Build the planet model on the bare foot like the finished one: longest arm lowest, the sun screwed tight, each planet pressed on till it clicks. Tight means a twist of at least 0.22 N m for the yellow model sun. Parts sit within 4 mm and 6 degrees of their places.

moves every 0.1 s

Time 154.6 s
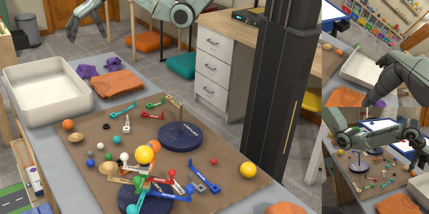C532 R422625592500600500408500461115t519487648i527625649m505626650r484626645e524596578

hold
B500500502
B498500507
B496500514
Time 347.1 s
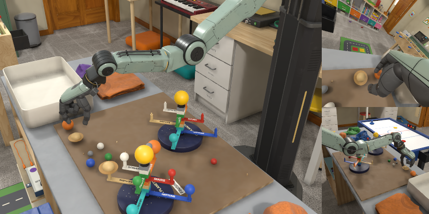C532 R422676507500600500401500513026t519525648i520588650m508552590r487548579e528621549

R498515482
R498515483
R499514489
R499511494
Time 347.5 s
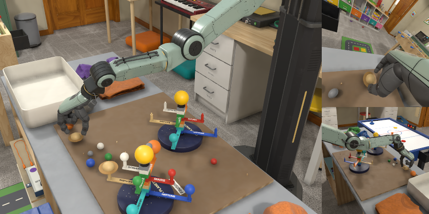C532 R421682500501600500401501513026t519525648i520588650m508552590r487548579e525614544

hold
R500501500
R500500500
hold
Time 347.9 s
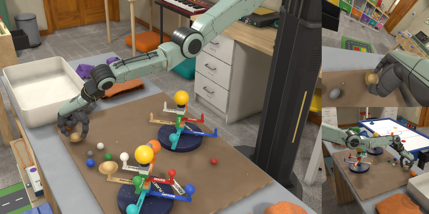C532 R421684499500600500401500513026t519525648i520588650m508552590r487548579e524612543

Rt500502500i499498500
Rt500505500i500495500
Rt500508500i500492500
Rt500510500i501489500
Rt500501500i500497500
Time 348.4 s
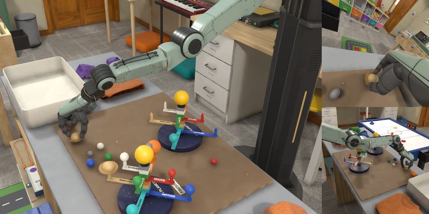C532 R421684499500600500401500513017t519531649i520582651m508552589r487548579e524612543

Rt501505499i501494498m500500497r500501498
R500498500t501507498i501492497m500500496r500500496
R500492500
R500487500m500500496r500500497
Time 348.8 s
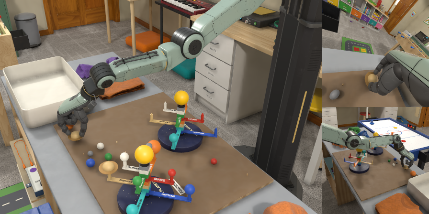C532 R421681499500600500401500513018t520530649i520581650m508552586r487548576e525613543

R501485500m500500496r500500497
R501486500m500500496r500500497
R500492500m500500496r500501497
Rm500500496r500501497
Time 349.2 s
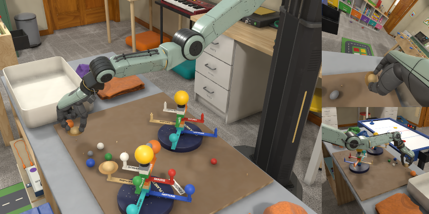C532 R421677499500600500401500513018t520530649i520581650m508552581r487549572e525614544

hold
Rm500501497r500501497
R503499501500499500500
R510496502500498500500
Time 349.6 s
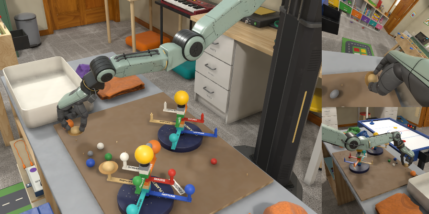C532 R421677499500600500401500513018t520530649i520581650m508553577r487550569e526615544

R517493503500496500500m500501499r500502499
R523491503500495500500
R526490504500495500500
R527490504500494500500
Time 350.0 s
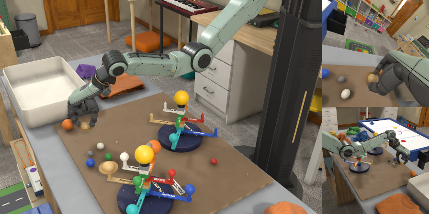C532 R431673501499600500400499506019t520530649i520581650m508554576r487552568e534629548

R529489504500493499500
R534487505500493499500
R538486506500492499500
R542485506501491499500
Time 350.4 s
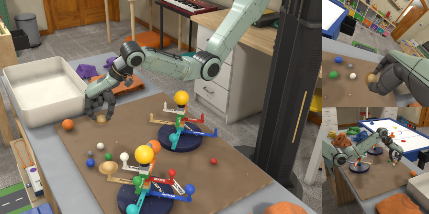C532 R448666504499600500400499493019t520530649i520581650m508554576r487552568e544640553

R545485506501490499500
R549486507500489499500
R553487508500488498500
R555489508501488498500
